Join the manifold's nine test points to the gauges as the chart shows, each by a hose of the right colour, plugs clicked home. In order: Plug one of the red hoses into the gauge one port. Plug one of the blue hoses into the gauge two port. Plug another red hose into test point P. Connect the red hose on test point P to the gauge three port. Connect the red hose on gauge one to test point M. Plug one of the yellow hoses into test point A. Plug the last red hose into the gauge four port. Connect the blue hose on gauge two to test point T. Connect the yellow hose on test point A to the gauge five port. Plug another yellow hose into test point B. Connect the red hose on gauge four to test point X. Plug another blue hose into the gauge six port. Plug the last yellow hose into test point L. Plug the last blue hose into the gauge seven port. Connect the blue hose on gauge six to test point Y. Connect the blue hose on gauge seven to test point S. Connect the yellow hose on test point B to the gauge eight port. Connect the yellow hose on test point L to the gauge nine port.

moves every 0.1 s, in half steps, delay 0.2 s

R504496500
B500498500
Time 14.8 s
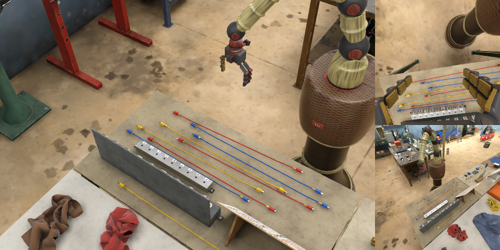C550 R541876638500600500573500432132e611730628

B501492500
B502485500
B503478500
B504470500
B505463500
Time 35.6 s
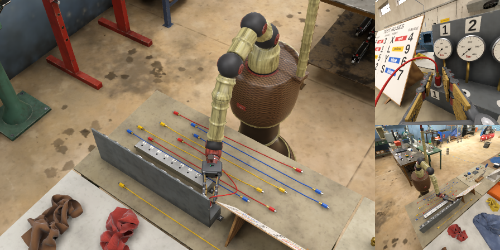C550 R505926500489508401401500511028e533823603

R534456599516480498500
R550452589528466499500
R562454567536454503500
R571464546542448505500
R575474528544444509500
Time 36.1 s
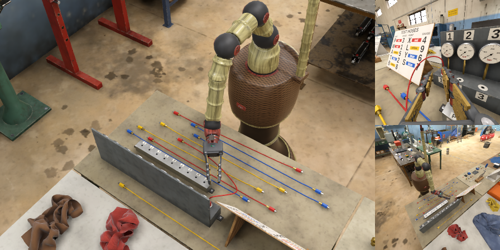C550 R513918523503522402400501497028e530804617

R576478516544442515500
R576482508542442519500
R576482502537442523500
R578486498533442527500
R580486494529440529500
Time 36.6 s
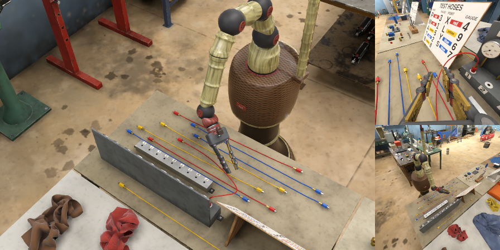C550 R533912531541558430414500449028e537782622

R582488490527438531500
R580490486523438535500
R580494484517438534500
R582494482511436532500
R580494480507432532500
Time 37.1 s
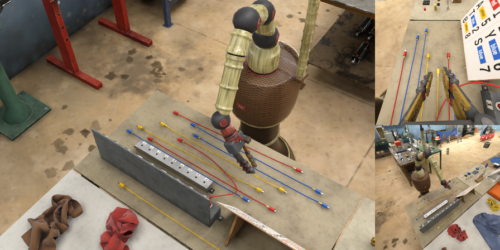C550 R555910529546585475453500411028e552774612

R579494478503432532500
R579496476499430530500
R577496476495428526500
R575498476491428522500
R573500474490428520500
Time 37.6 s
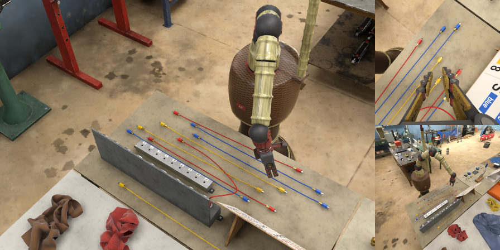C550 R577910523523597503515500401028e572776602

R571502474488426516500
R571500472488424512500
R569502474488422510500
R567504474488422508500
R565506474488422504500
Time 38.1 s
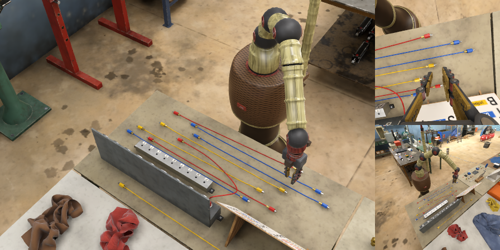C550 R597911515503600503576500435028e589780598

R565504474490420500500
R565508476490420500500
R565512476492420500500
R567516476494420498500
R567520474494420498500
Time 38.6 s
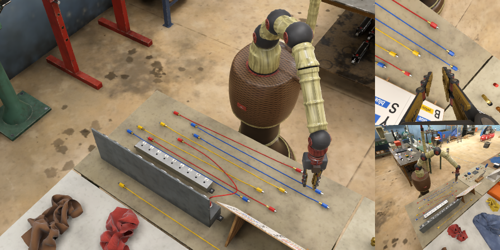C550 R616914508501600493600500505028e599783597

R563532475496424498500
R558546479496428498500
R546554485498444498500
R526554493498468498500
R510538498498486498500
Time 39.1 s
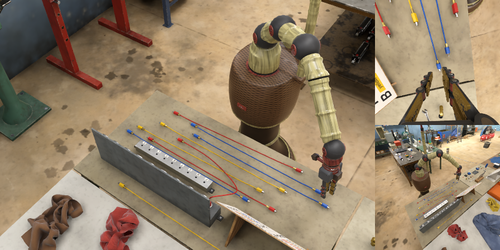C550 R634922500507599493570500571028e606795590

R502514504
R500498504
hold
R500498504500500500500
R492506508
